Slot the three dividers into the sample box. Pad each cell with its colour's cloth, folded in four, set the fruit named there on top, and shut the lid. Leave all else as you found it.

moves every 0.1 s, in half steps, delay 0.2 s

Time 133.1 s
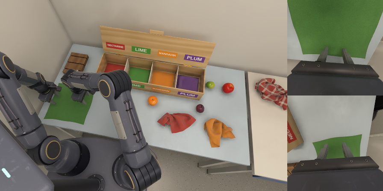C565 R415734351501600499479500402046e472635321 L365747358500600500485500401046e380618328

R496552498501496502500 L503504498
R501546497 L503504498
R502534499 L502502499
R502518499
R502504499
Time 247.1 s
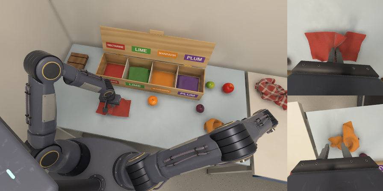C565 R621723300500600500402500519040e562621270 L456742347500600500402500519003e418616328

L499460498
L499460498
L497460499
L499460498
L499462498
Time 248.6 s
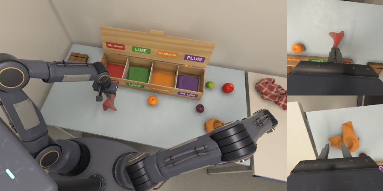C565 R621723300500600500402500519040e562621270 L455711348500600500402500519003e403604314

L495476503
L497482502
L497490502
hold
hold
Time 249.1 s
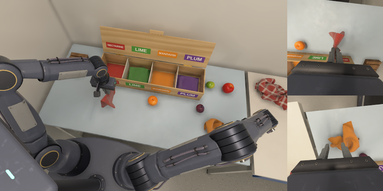C565 R621723300500600500402500519040e562621270 L454704350500600500402500519003e401603312

hold
hold
hold
L496500498
hold
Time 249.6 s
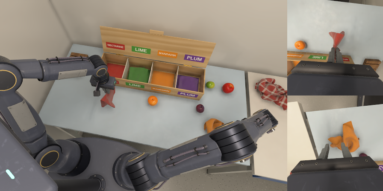C565 R621723300500600500402500519040e562621270 L454704350500600500402500519003e401603312

hold
hold
hold
L498494504
L498490508
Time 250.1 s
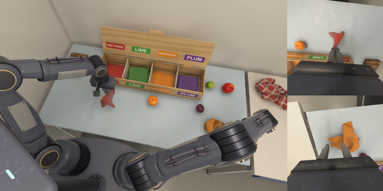C565 R621723300500600500402500519040e562621270 L454705350500600500402500519003e401603312

L496486512
L497484517
L497482521
L498482523
L496478527
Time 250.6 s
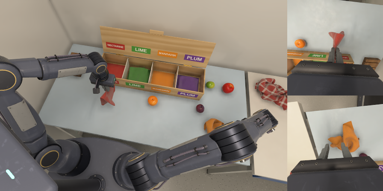C565 R621723300500600500402500519040e562621270 L454702353500600500402500519003e400603312

L497478531
L498480533
L497482536
L499484537
L497488538
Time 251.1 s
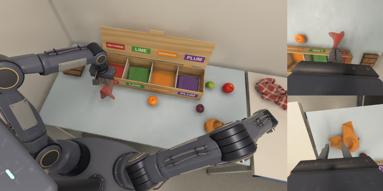C565 R621723300500600500402500519040e562621270 L454696362500600500402500519003e401604315

L498494540
L498498540
L498498543
L498498543
L499498544
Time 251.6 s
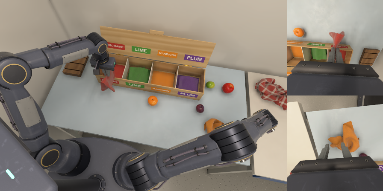C565 R621723300500600500402500519040e562621270 L454695373500600499402500519003e403608320

L497498546
L497498546
L499498544
L500498543
L500498543
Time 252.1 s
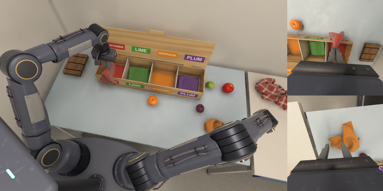C565 R621723300500600500402500519040e562621270 L454694385500600499402500519003e407614327

L499498542
L500498539
L500498536
L502500532
L502508532
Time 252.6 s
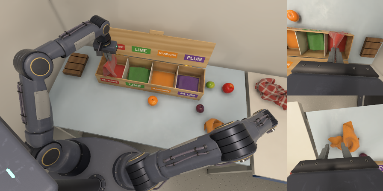C565 R621723300500600500402500519040e562621270 L454694396500600499402500519003e411619332

L504518531
L502530525
L501538519
L502540511
L504540502e500520514
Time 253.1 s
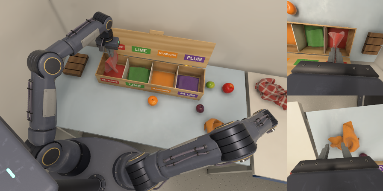C565 R621723300500600500402500519040e562621270 L456699405500600499402500519003e415628339

L505540497
L507542496
L511540495
L515534494
L520528494
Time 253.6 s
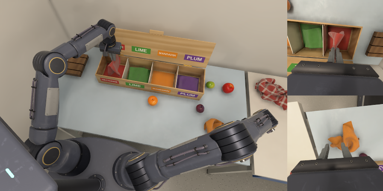C565 R621723300500600500402500519040e562621270 L458710405500600500402500519003e416633342

L526524492
L526518492
L526514492
L523510494
L520506494
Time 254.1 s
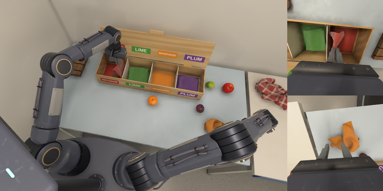C565 R621723300500600500402500519040e562621270 L464717404500600500402500519003e421636343

L515504494
L513504494
hold
hold
hold
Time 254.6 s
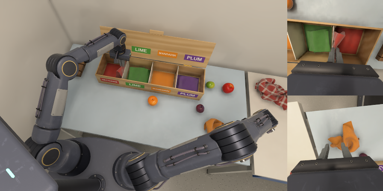C565 R621723300500600500402500519040e562620270 L470720403500600500402500519003e424638343

hold
L499498498
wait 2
L497502499
L500506500
L498510501
L497510502
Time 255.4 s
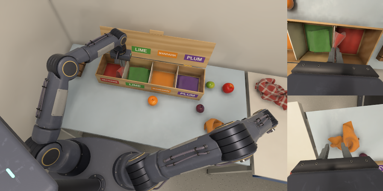C565 R621723300500600500402500519040e562620270 L470720403500600500402500519003e424639343

L489510502
L479510502
L472508502
L473506504
L475504502
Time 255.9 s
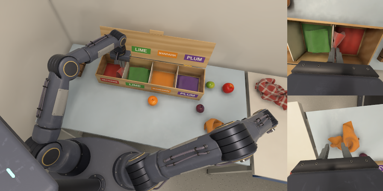C565 R621723300500600500402500519040e562620270 L467723404500600500402500519003e422639344

L477504501
L475504502
L475506502
L478510503
L479512502
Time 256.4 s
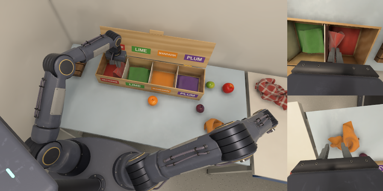C565 R621723300500600500402500519040e562621270 L461725405500600500402500519003e419639345

L479514502
L479514502
L481514501
L481514501
L479514502
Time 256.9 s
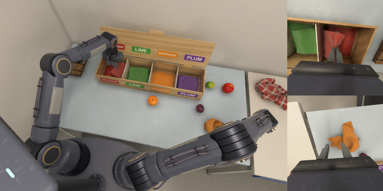C565 R621723300500600500402500519040e562621270 L456728406500600500402500519003e416639346

L479514502
L479516502
L482516502
L482514502
L481514501
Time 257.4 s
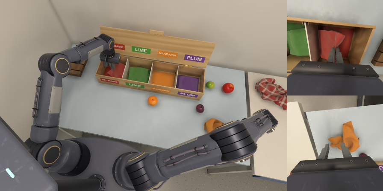C565 R621723300500600500402500519040e562621270 L452732407500600500402500519003e414640347

L481514501
L482516502
L482516502
L482516502
L482514502
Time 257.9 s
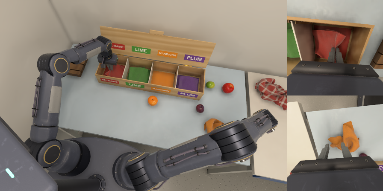C565 R621723300500600500402500519040e562621270 L448737408500600500402500519003e412642348

L482516502
L484516501
L483518500
L483518500
L486516500
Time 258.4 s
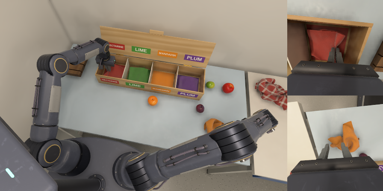C565 R621723300500600500402500519040e562621270 L443742409500600500402500519003e410645349

L488512501
L491508501
L493504500
hold
hold
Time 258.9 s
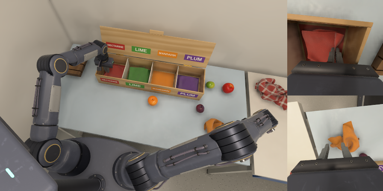C565 R621723300500600500402500519040e562621270 L441746409500600500402500519003e409647350

hold
L499498498500500500521
hold
hold
hold
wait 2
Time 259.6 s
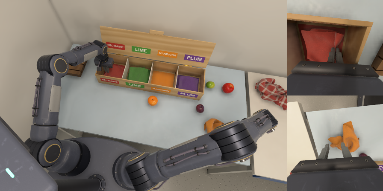C565 R621723300500600500402500519040e562621270 L440746409500600500402500519018e409647350

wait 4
L498488497
L498474497502500499500
L498458497
L499450498
L499446498
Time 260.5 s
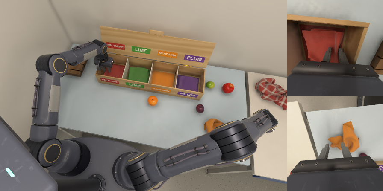C565 R621723300500600500402500519040e562621270 L440742409500600500402500519024e408643348

L501444497
L501442497
L503446498
L507454496
L512458492
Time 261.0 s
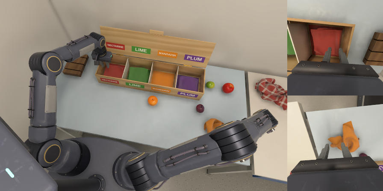C565 R621723300500600500402500519040e562621270 L441728409500600501402500519024e407636345

L520460484
L529466478
L531474479
L525484480e508496494
L514492488e502500499
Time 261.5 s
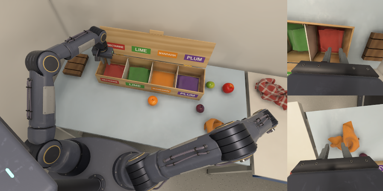C565 R621723300500600500402500519040e562621270 L447718406500600500402500519024e410631342

L502496496
hold
hold
B500499500
B500491500
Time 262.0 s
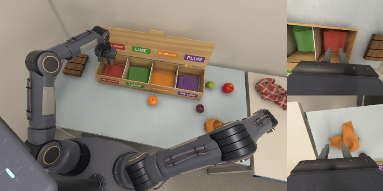C565 R621723300500600500402500519040e562621270 L450716404500600500402500519024e410630341

B501477499
B501463498
B501451498
B502445498
B502446498
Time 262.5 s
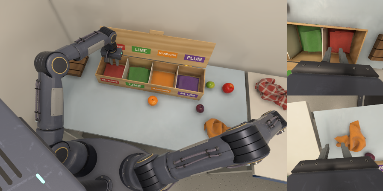C565 R635723297501600500402501519040e577621268 L464716402501600500402501520024e425630339

B501452498
B501462498
B501476499
hold
hold
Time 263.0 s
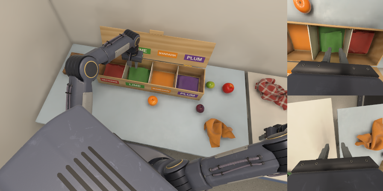C565 R658724292500600500402500520040e599620263 L488716398500600500402500520024e447630336

hold
hold
hold
hold
hold
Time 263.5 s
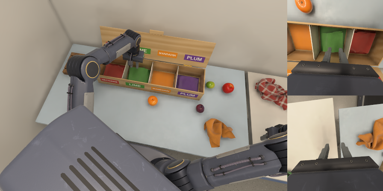C565 R658724292500600500402500520040e599621263 L488716398500600500402500520024e448630336

R494498499498504501492 L493496490497496499516
R494500499497508502500 L492492481494490499500
R493502500495512503500 L489490476492486498500
R492504498493516504500 L487490470490484500500
R489504498493520507500 L484488465489480498500
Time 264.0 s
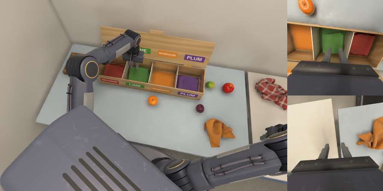C565 R657724292498600498403499525039e599621265 L487715395501600497401501514034e447629335

R487504499491522508500 L482482459486476497500
R486506500490524510500 L479482454484472498500
R484506501490526510500 L479482451483470500500
R484506501490528510500 L481484450482470498500
R484506501488528511500 L479484451482468498500
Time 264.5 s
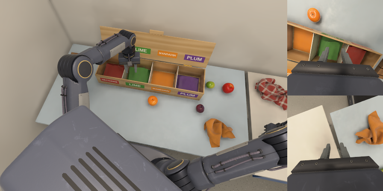C565 R654726293489599490411495545032e601625269 L483711385504599485400503491040e442624331

R483508500488528511500 L478486450480468499500
R484506501488528511500 L480490453479470497500
R482506502488530511500 L481492455480470492500
R482506502488530511500 L482494456481472489500
R484506501490528510500 L485496457482478483500
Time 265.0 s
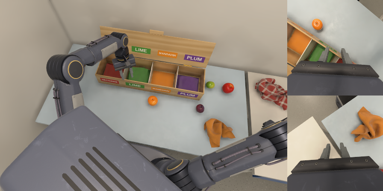C565 R651728293476596484427493568032e603631274 L478708372514594470407502462040e435619328

R484508501490528510500 L487496456481480479500
R484506501488528511500 L485494457480480475500
R482506502488528511500 L486494458480480475500
R485506503488528511500 L486494461482480476500
R483506504490528510500 L486496461480480477500
